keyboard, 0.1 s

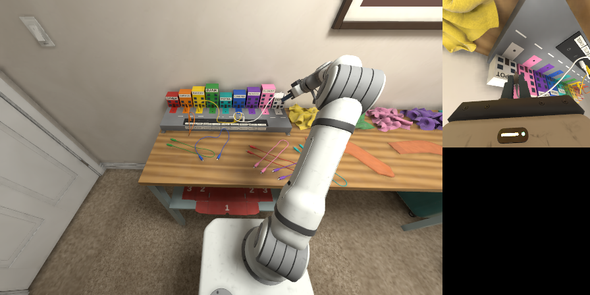R 350 442 732, -37 80 47, -78 1 -63, 10. Base. Camera 578, 0 76 65, 100 0 0

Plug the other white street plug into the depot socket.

> f8 x10
